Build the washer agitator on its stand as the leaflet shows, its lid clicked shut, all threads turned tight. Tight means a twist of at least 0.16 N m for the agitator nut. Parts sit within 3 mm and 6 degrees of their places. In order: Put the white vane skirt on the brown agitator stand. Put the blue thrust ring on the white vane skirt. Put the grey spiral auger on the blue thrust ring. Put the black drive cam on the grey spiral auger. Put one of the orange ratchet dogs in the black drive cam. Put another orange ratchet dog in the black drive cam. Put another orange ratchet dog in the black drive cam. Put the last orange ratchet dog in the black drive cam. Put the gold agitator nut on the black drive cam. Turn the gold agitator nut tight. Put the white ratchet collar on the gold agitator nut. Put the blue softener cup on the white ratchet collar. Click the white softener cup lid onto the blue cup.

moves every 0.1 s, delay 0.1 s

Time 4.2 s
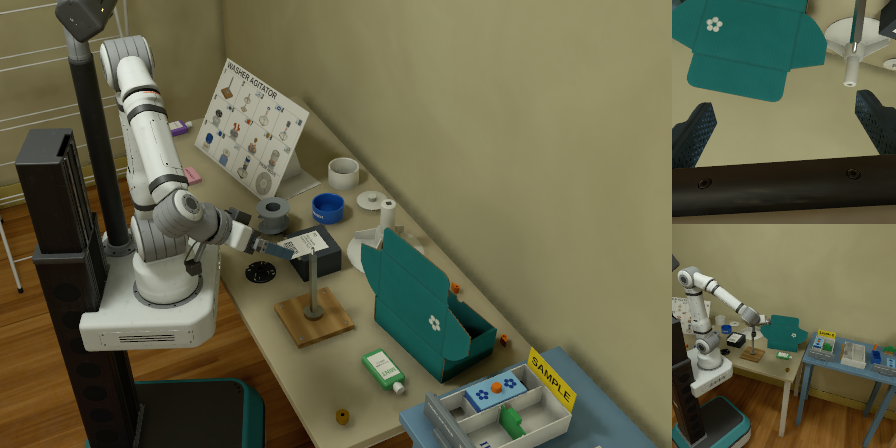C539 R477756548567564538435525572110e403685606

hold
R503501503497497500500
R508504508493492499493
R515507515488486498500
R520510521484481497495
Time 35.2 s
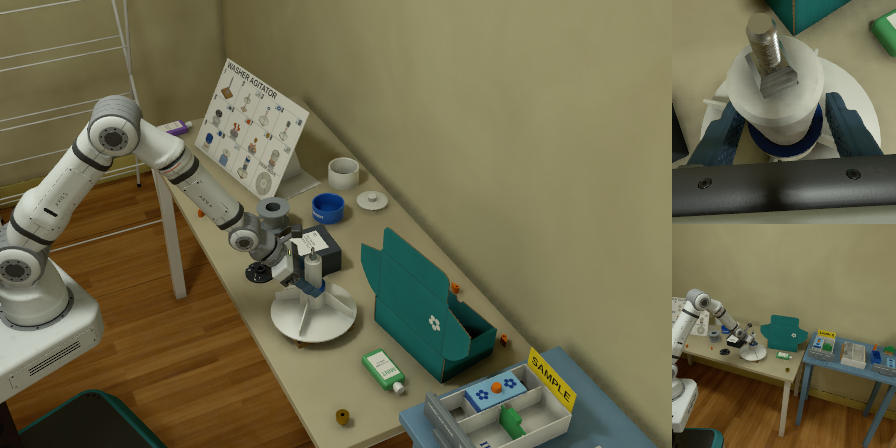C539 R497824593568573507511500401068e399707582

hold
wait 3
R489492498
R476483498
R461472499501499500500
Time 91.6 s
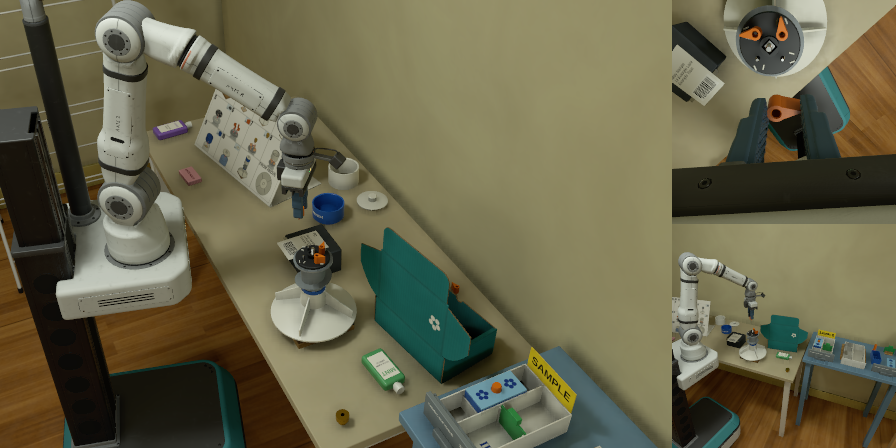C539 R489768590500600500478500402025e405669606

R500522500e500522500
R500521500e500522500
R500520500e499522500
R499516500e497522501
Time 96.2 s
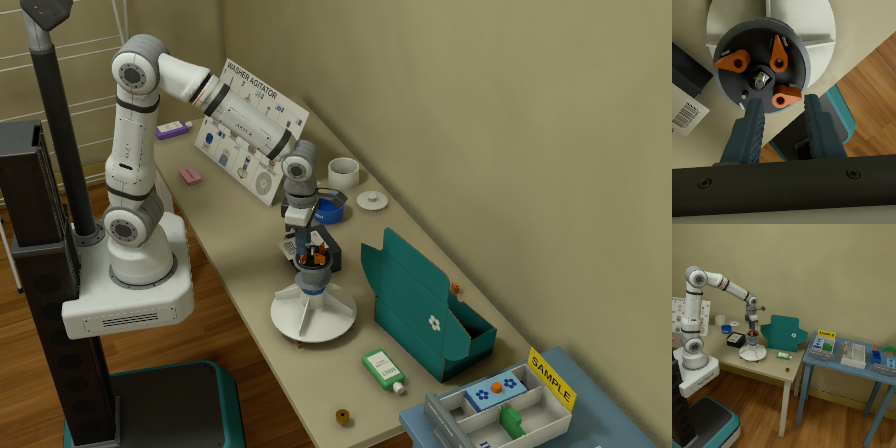C539 R493790592503600496471497404031e410685606

R555495527492518493503
R563500526493517493500
R564501527494515492500
R562504528495513492500
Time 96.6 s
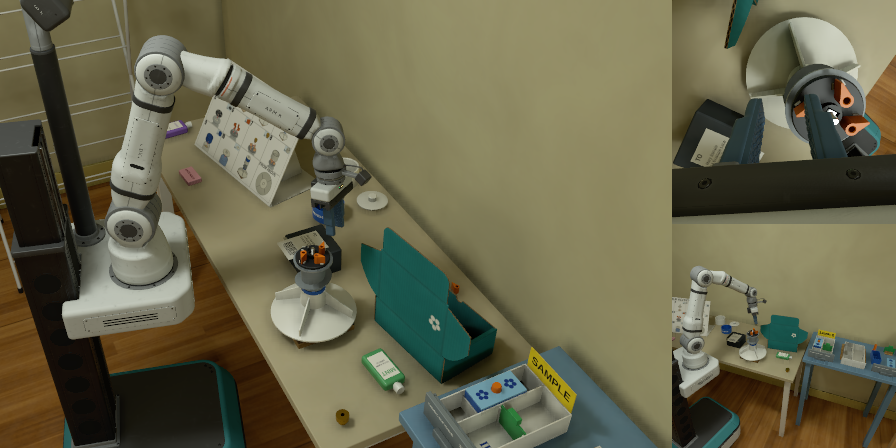C539 R511788602508598484450490414032e422688609

R561509528496512491500
R560518528497511491500
R558525528497510492500
R554532526498509493500
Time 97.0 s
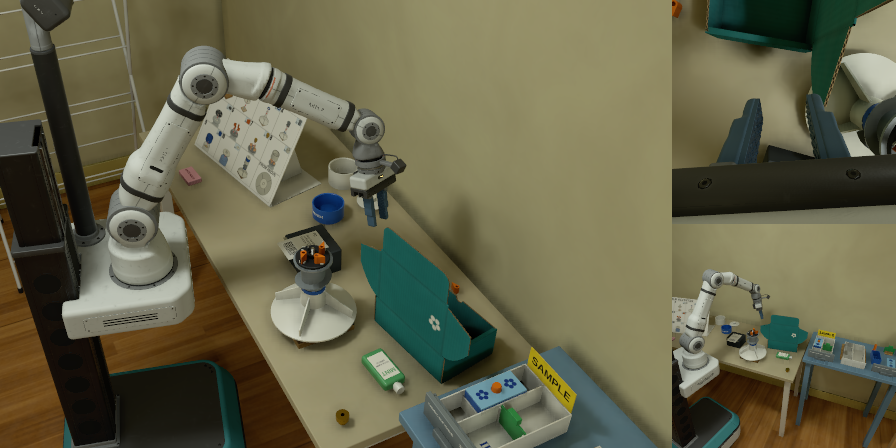C539 R539793615516595475433492426034e447701617

R551538525499507494500
R549542523499506494500
R548545522499505494500
R546547520499505494500
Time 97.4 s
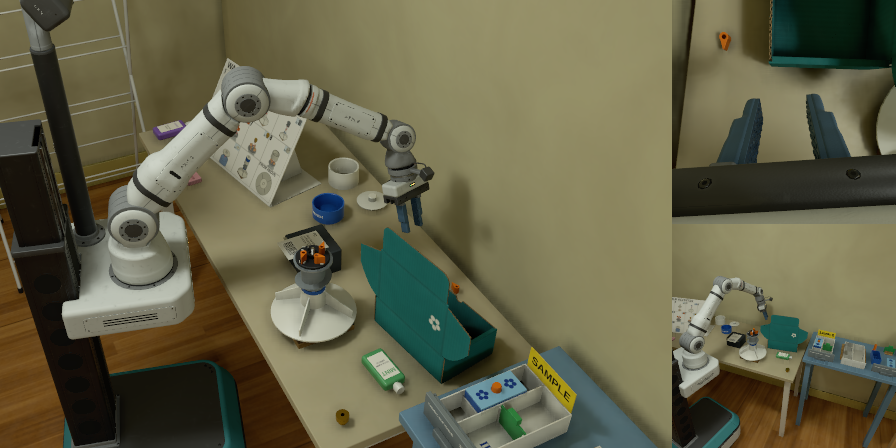C539 R557806624520594471426495433034e461713623

R543548516500505495500
R537547508500503496500
R530544499
R520535493500501498500
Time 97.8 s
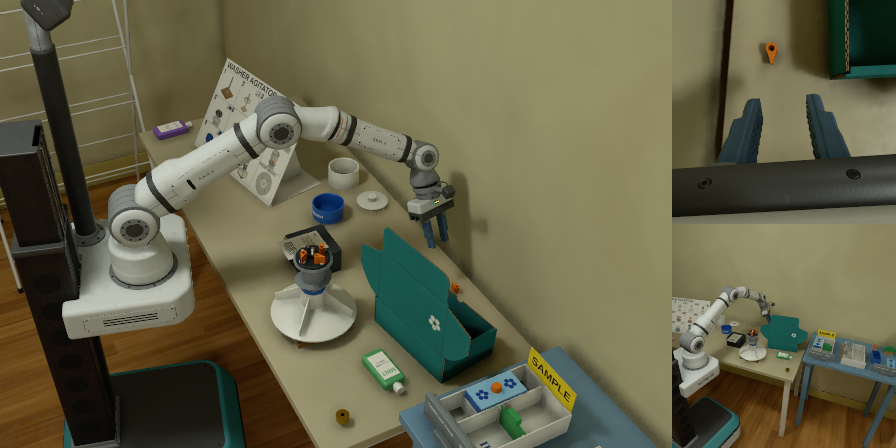C539 R574825630524592469422499438034e476735629

R513526492
R506514495
hold
R500500499
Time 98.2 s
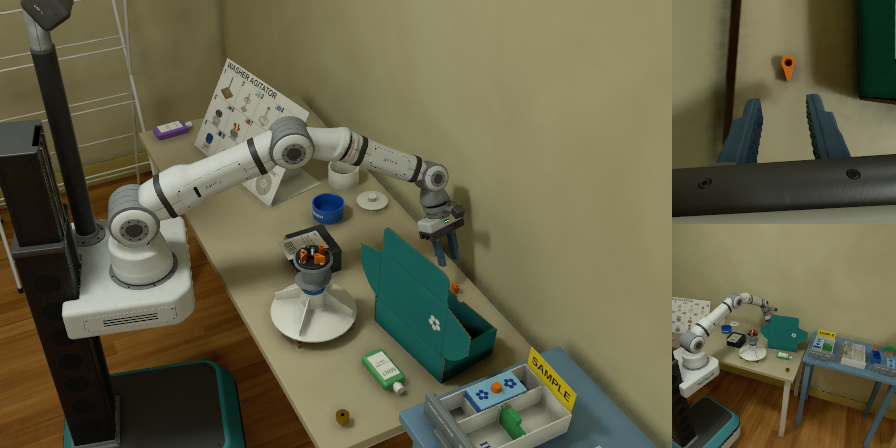C539 R580837628525591468421500439034e481746628

hold
R501501498
R505509491500502500500
R510518483500505500500
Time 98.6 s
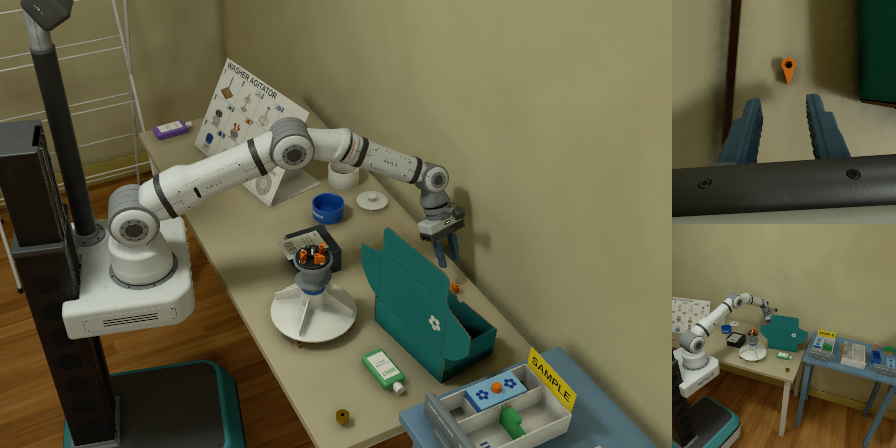C539 R581837628525591468421501439034e482746628

R512527480500505501500
R510530483500504500500
R506525489
R503517494
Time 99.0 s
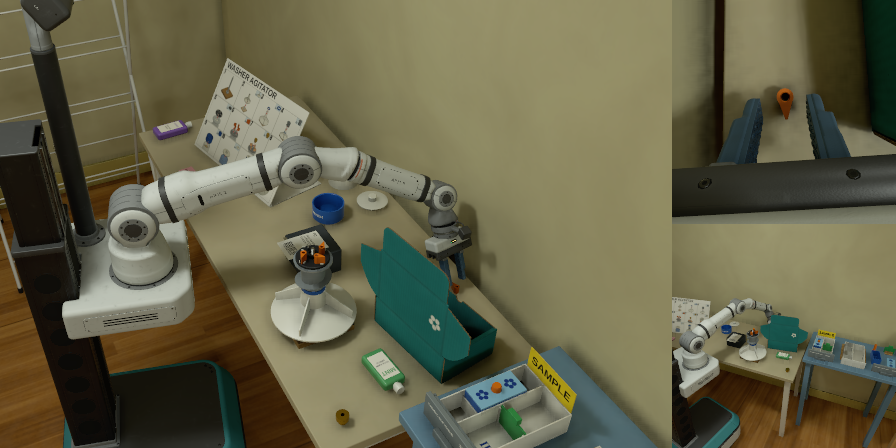C539 R585849620523592467417500444034e487759625

R502508498
hold
R500500500
R499499500500500500473
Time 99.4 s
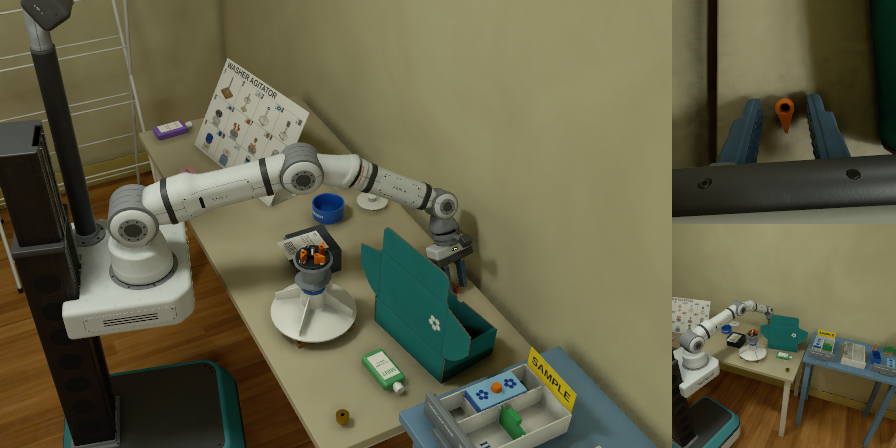C539 R586851619523591467417500444034e487761624

hold
hold
hold
hold
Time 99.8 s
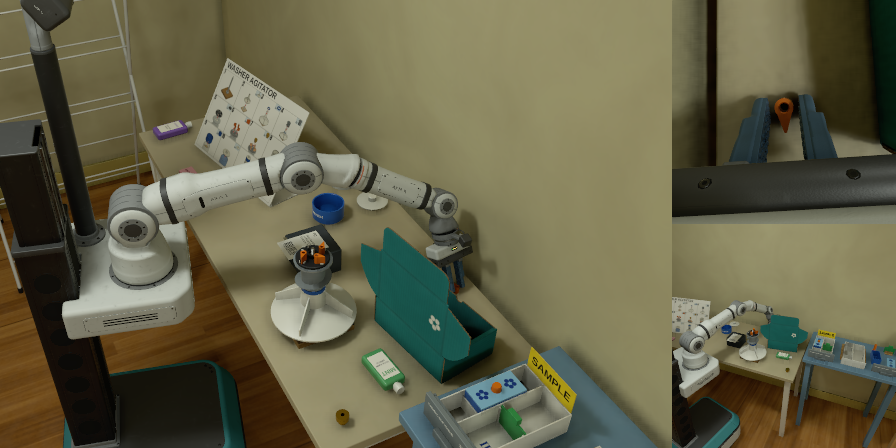C539 R585851619523591467417500444018e487760624

hold
hold
hold
R498486503
R494471505
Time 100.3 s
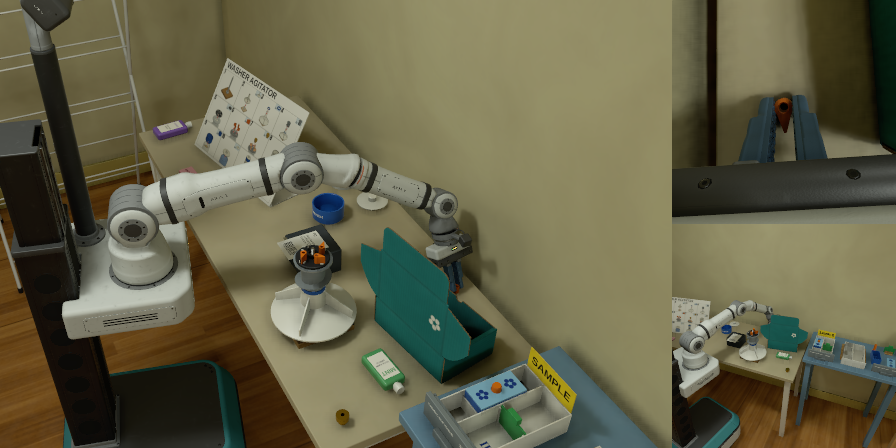C539 R585851619523591467417500444013e487760624

R487454504500499500500
R478447500500498501500
R471443496501497501500
R466443493501496501500
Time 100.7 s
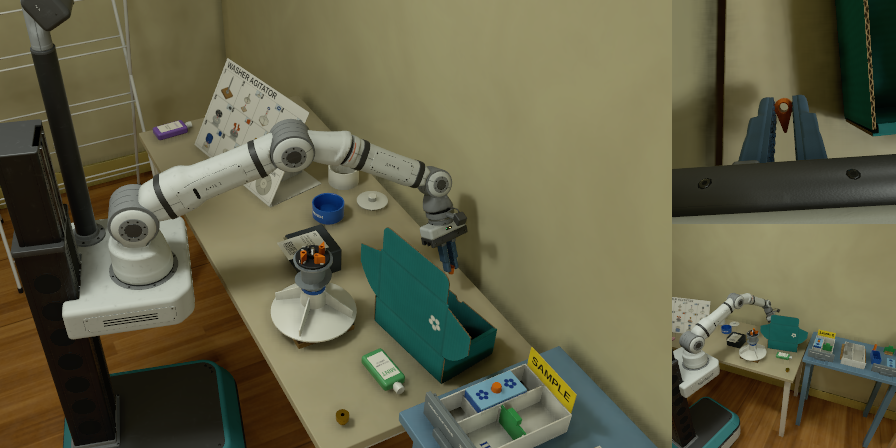C539 R579833621523592467418500442013e482745625

R464444490501495501500
R463444489500495502500
R463444490500496502500
R463445491500495501500
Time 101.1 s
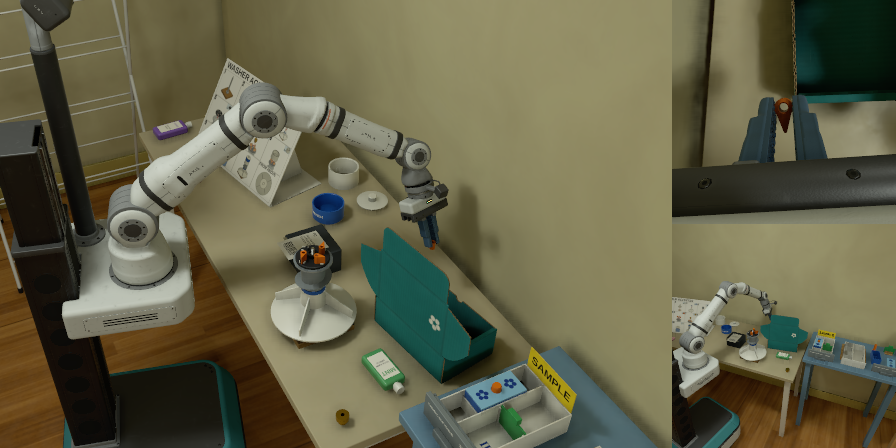C539 R565810617525592470423500437013e467720621

R460448490501494501500
R457451488501493501500
R452458485501491502500
R447466483501488502500
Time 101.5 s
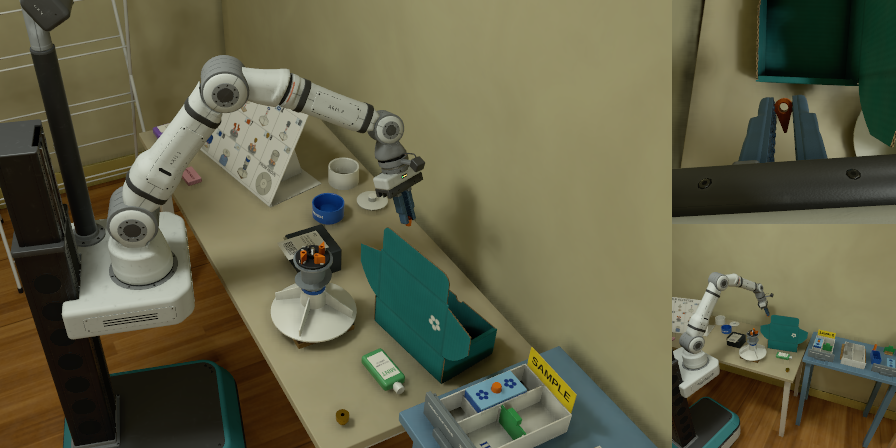C539 R549789613527593473429501430013e449702617

R442477481501485501500
R440487481500483501500
R438497481500482500500
R438504482500481500500
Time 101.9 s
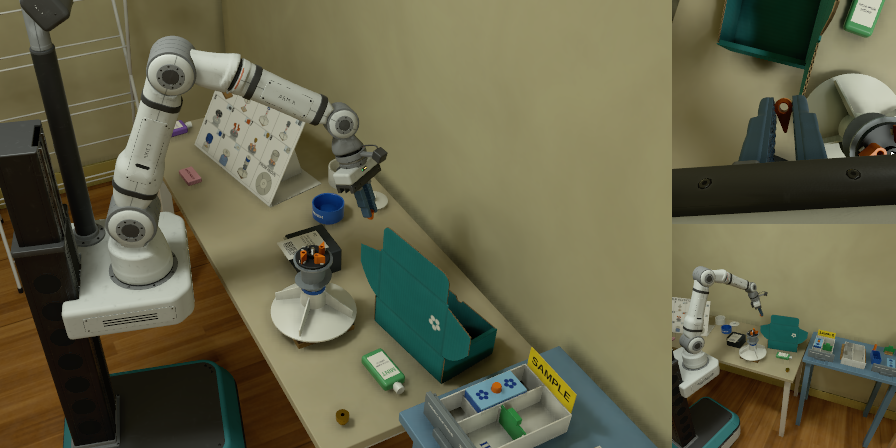C539 R525780606531593480445500416013e424689611

R438508484499481499500
R440510487499481498500
R449515490499484498500
R461519493499488499500
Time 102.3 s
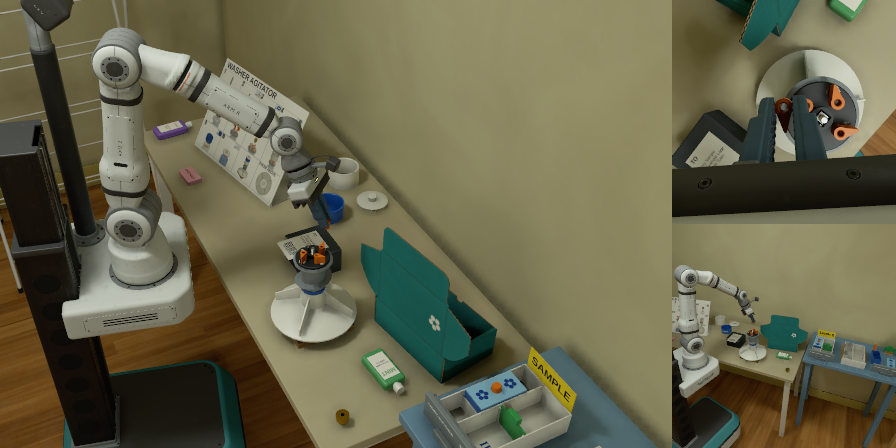C539 R498784599539592490472501404013e394683608

R479522496499493500500
R492521499
R499514500
hold
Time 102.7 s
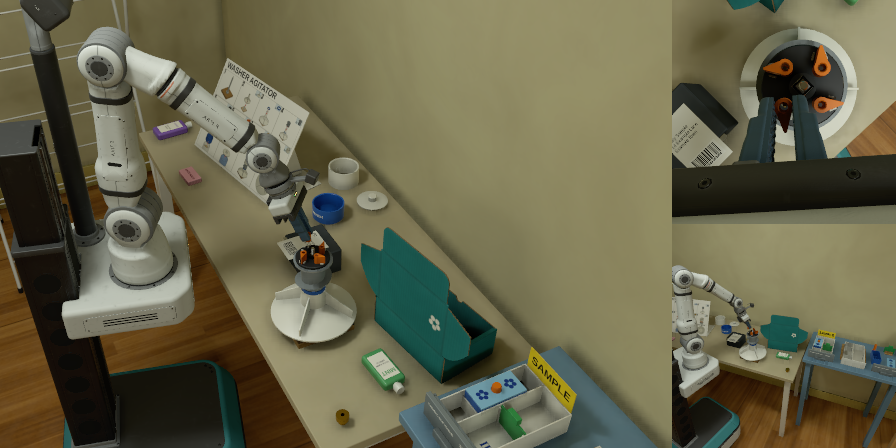C539 R493792598539592492478500402013e393683608

hold
hold
R500500500
R500502500
R500504500
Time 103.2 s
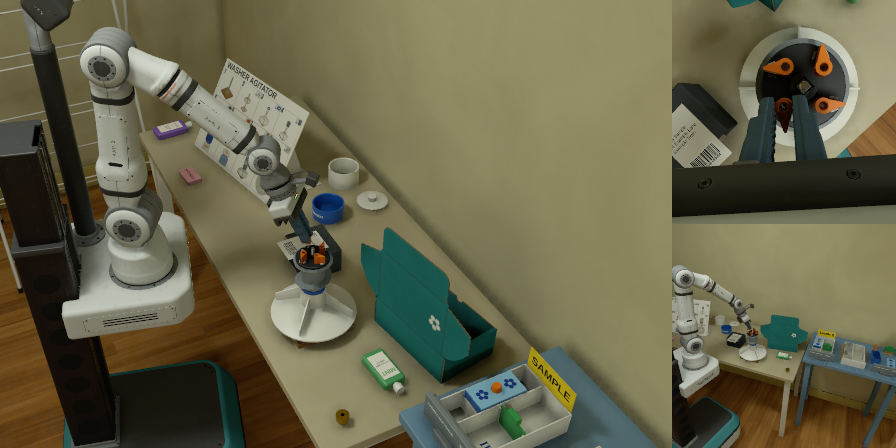C539 R493792598539592492478500403013e393683608

R500506500500501499500
R500506500
R500506500
R501506500
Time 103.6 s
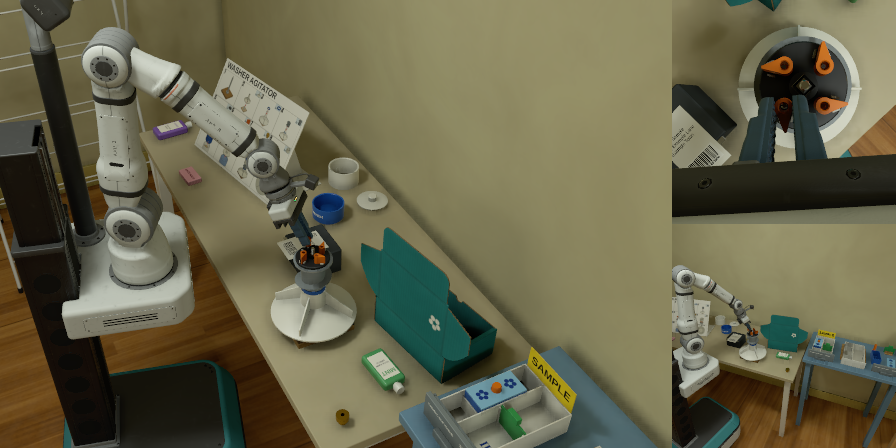C539 R492795598540591491477501403013e395683608

R501506500
R500506500
R499506500
R500505500
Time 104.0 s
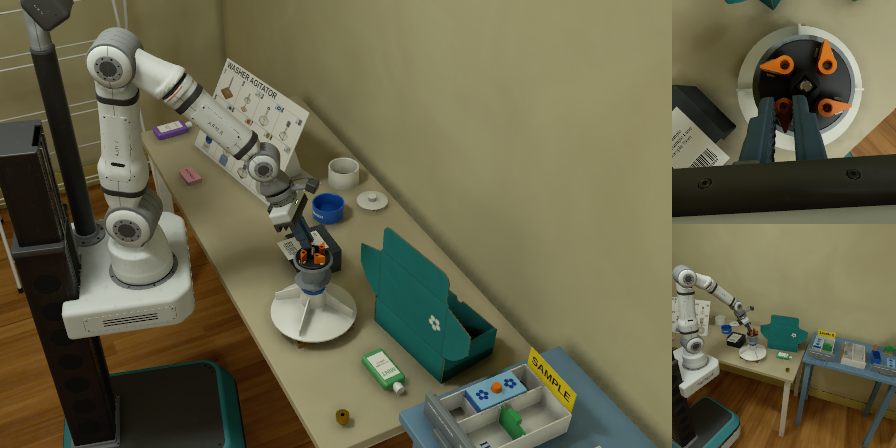C539 R493797598540591491477501403013e397684608

hold
hold
hold
R500500500500500500510
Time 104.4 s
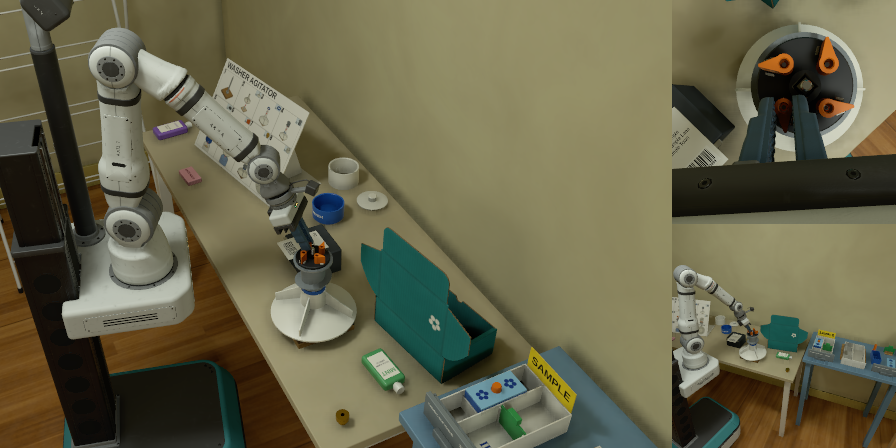C539 R493798598540591491477501403013e398684608

R500500500499500500507
hold
R500500500500500500500
hold
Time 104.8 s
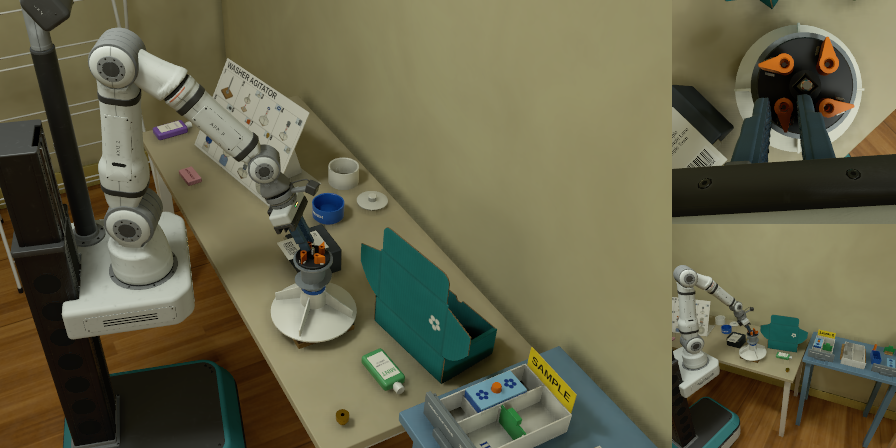C539 R493798598540591490477500403020e398684608

hold
hold
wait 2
R497487501
R495476498500501501500
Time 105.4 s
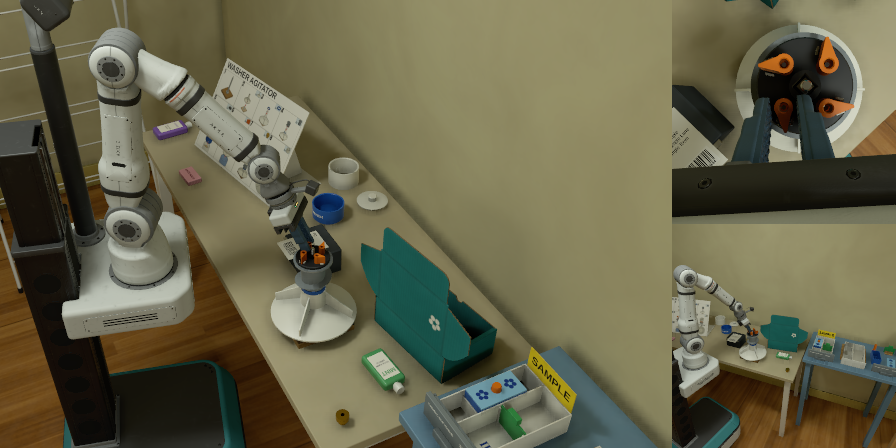C539 R493798598540591491477500403020e398684608

R497473482501504504500
R503481462502508508500
R508492446503511511500
R508501440503512512504
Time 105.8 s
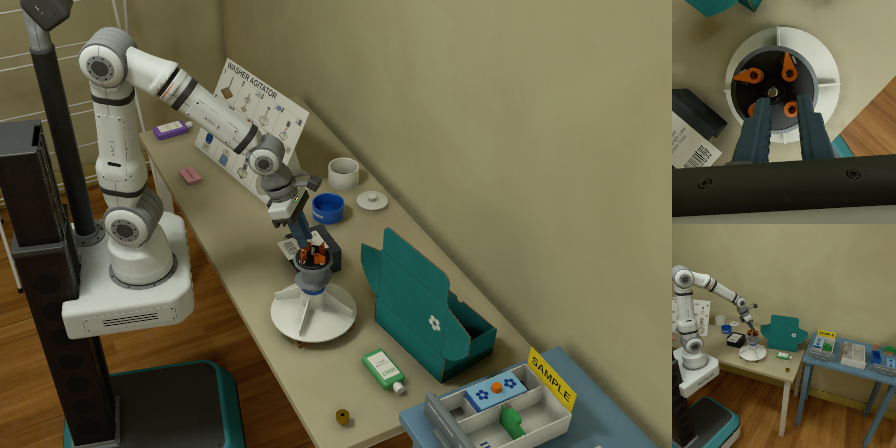C539 R493788585530595490468500405020e396683607

R509512439503511511500
R513521441503510510509
R518530446502509508500
R522536450502507506506
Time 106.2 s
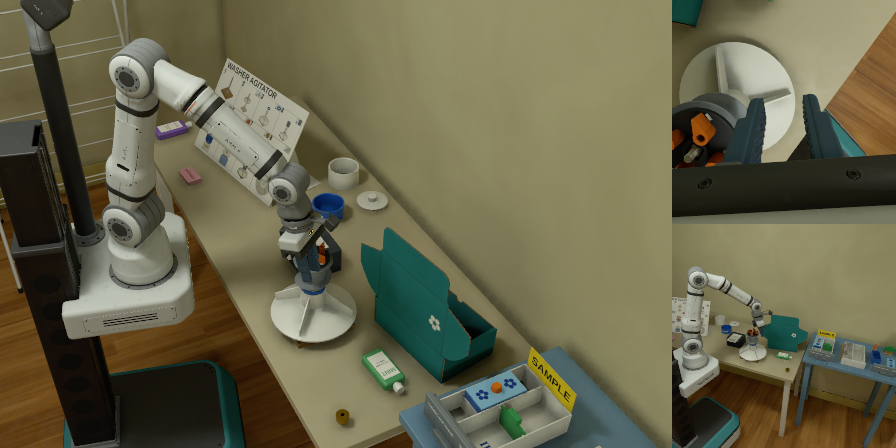C539 R498796562516598492455499411029e416687598

R523540453502506505500
R522540453502506505505
R520540452502506504500
R518540452502505504505
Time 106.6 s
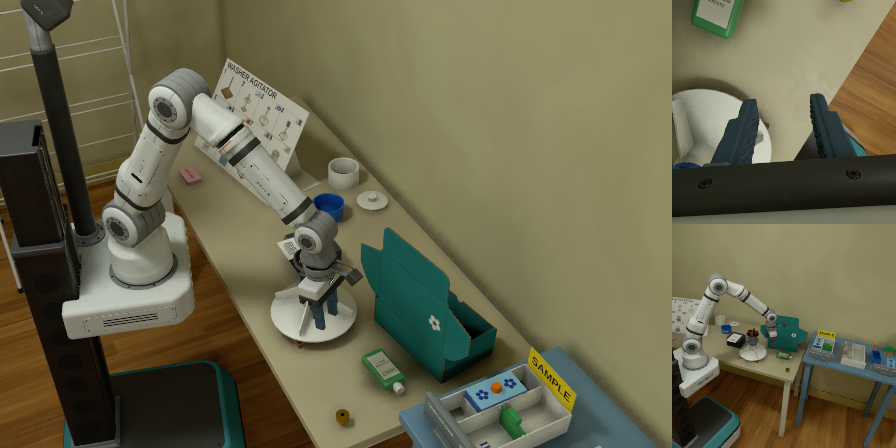C539 R505810545508599494448499414040e431694587

R516539452503505504500
R515538453503505504503
R512533458502505503500
R508527465501504502500
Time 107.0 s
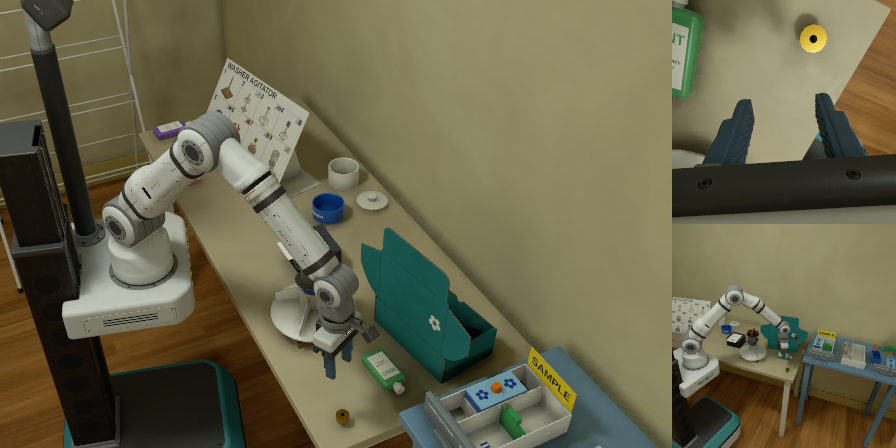C539 R511826526502600498442500418048e446709571

R505519475501502501500
R504513482501501501500
R502507490
R501502496500501500503
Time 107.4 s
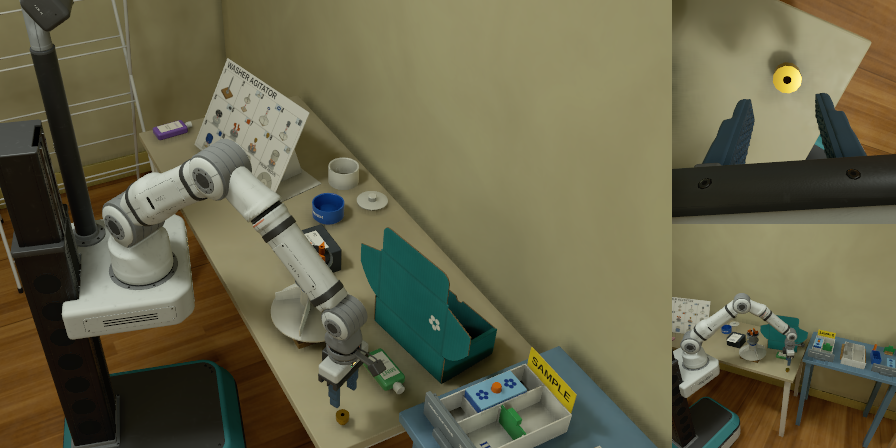C539 R513833516500600500440500420048e452719562

R500499500
hold
hold
hold
R500511500500506500500
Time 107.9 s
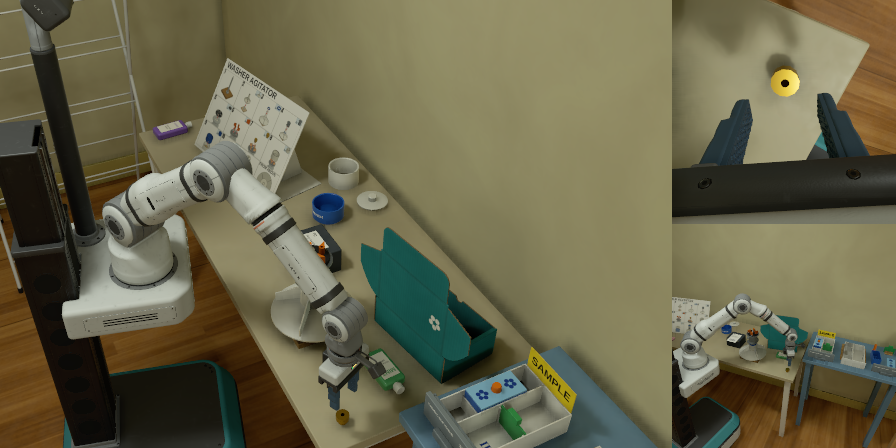C539 R513833516500600500440500420051e452720562

R499523500500512500500
R499534500500513500500
R499535499500510500500
R500528500500506500500
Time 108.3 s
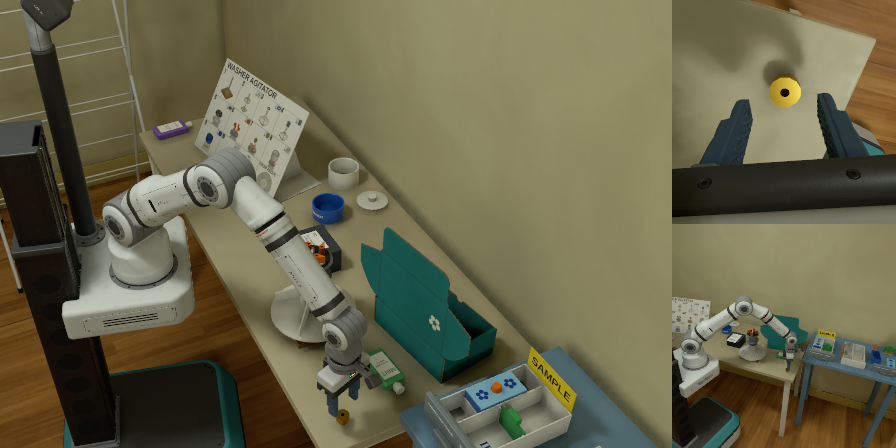C539 R513841516500600500430500428051e454723560

R500519500
R500509500
hold
hold
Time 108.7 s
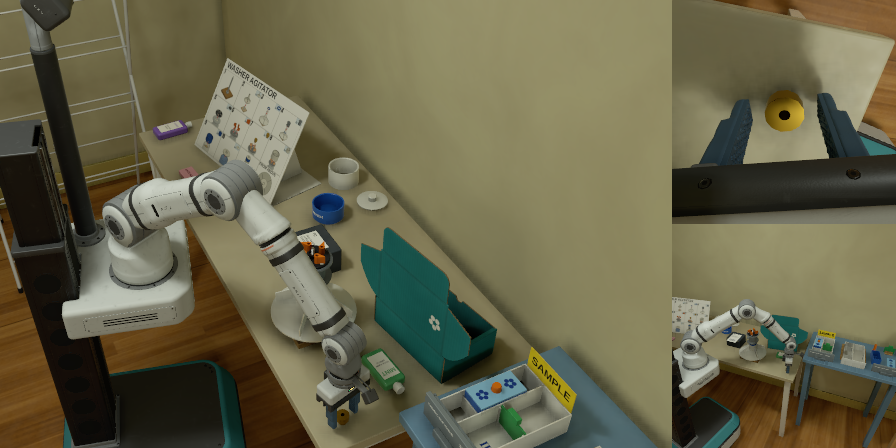C539 R513850516500600500426500432051e457728558

R500499501500500500467
hold
R500500500
hold
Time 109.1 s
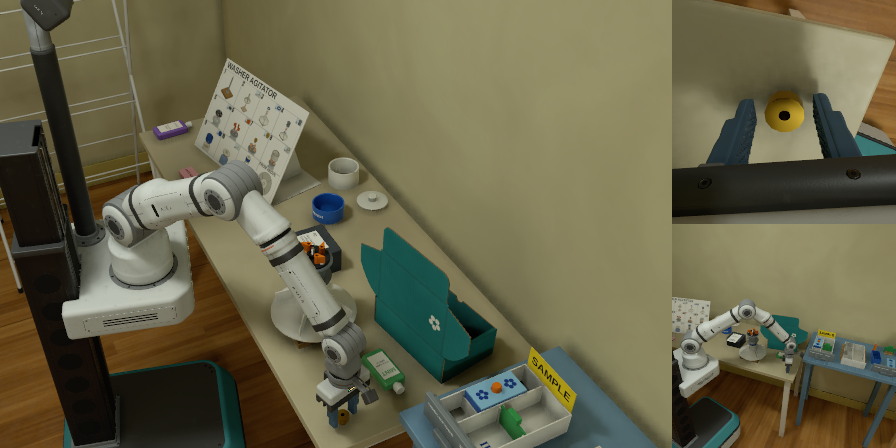C539 R513850516500600500426500432035e457728558

hold
hold
hold
hold
R500485500
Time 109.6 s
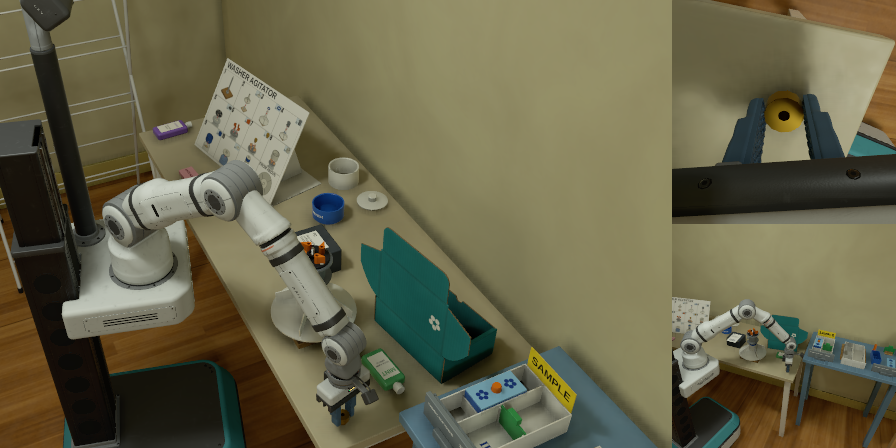C539 R513850516500600500426500432029e457728558

R499470503500498500500
R497457512500489500500
R495456523500480500500
R493460529500473500500
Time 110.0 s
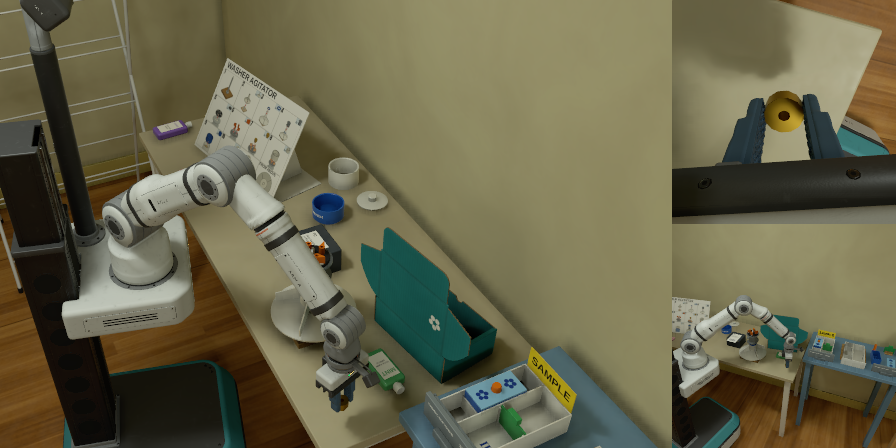C539 R512836520500600500437500423029e452718564

R492467532500470500500
R491472533500469501500
R490473533500469501500
R489473532500469500500
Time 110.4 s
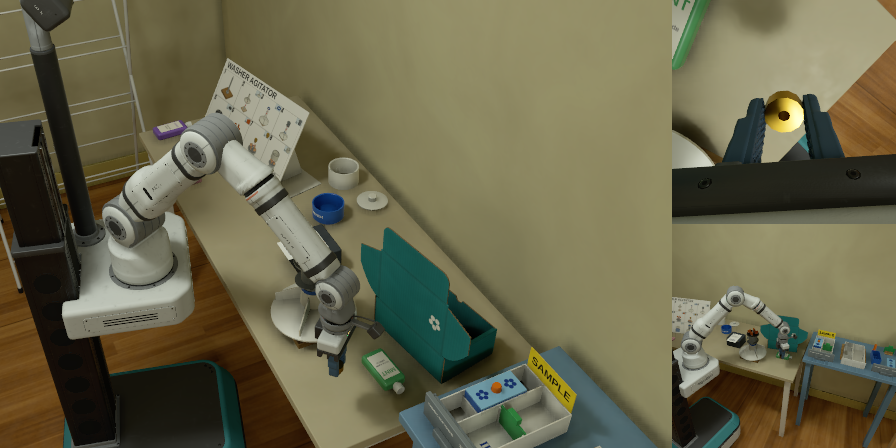C539 R509823533500600500475500403029e445707574

R488473531500469500500
R488473531500469500500
R488473531500469500500
R487473530500469500500
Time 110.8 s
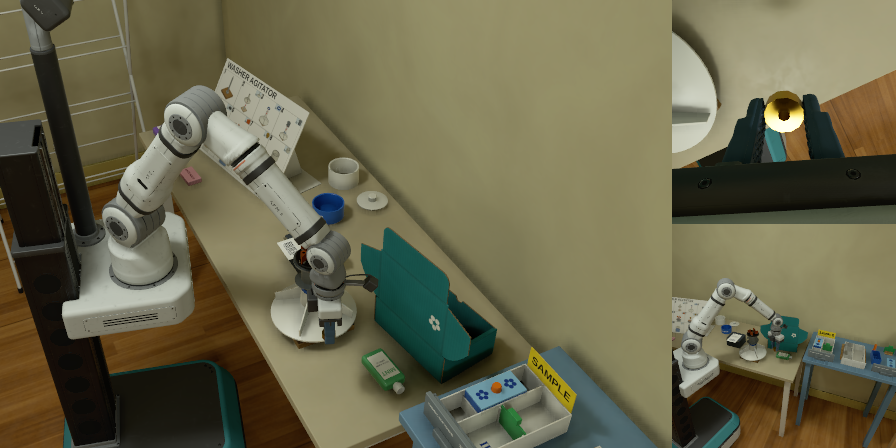C539 R505813545501600500513500401029e439700581

R486473529500469501500
R487475527500469501500
R490477525500468500500
R491480524501468500500
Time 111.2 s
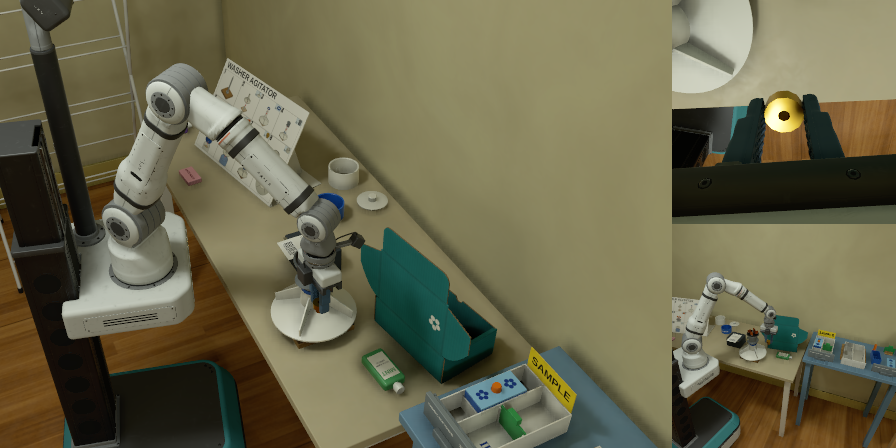C539 R499802557500600500559499419029e427692591

R492482523500469500500
R493484522500469501500
R495485521500469501500
R496487520500469500500
